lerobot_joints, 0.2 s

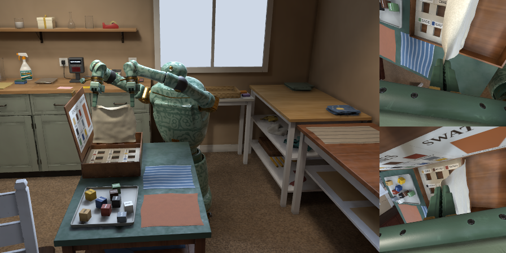R joints 146 30 -106 62 -102 103 -120, 695 -233 311, 39 10 -92, -80 -46 -39, 3. L joints 143 -13 -90 46 148 -137 48, 594 -51 309, 32 19 -93, -80 -46 -38, 2. Torso joints 143. Base. Camera 2140 1004 834, -86 -39 -33, -42 91 1
{"right_j1.pos": 146.0, "right_j2.pos": 30.0, "right_j3.pos": -106.0, "right_j4.pos": 62.1, "right_j5.pos": -102.4, "right_j6.pos": 102.5, "right_j7.pos": -119.9, "right_grip.pos": 2, "left_j1.pos": 143.0, "left_j2.pos": -13.2, "left_j3.pos": -89.5, "left_j4.pos": 46.0, "left_j5.pos": 148.2, "left_j6.pos": -136.7, "left_j7.pos": 48.4, "left_grip.pos": 2, "t1.pos": 143.3, "forward.pos": 0.0, "left.pos": 0.0, "turn_left.pos": 0.0}

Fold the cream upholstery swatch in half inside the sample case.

{"right_j1.pos": 145.6, "right_j2.pos": 29.1, "right_j3.pos": -105.9, "right_j4.pos": 61.2, "right_j5.pos": -102.5, "right_j6.pos": 102.2, "right_j7.pos": -119.6, "right_grip.pos": 2, "left_j1.pos": 142.8, "left_j2.pos": -12.8, "left_j3.pos": -89.5, "left_j4.pos": 46.1, "left_j5.pos": 147.4, "left_j6.pos": -136.6, "left_j7.pos": 47.8, "left_grip.pos": 0, "t1.pos": 143.3, "forward.pos": 0.0, "left.pos": 0.1, "turn_left.pos": 0.0}
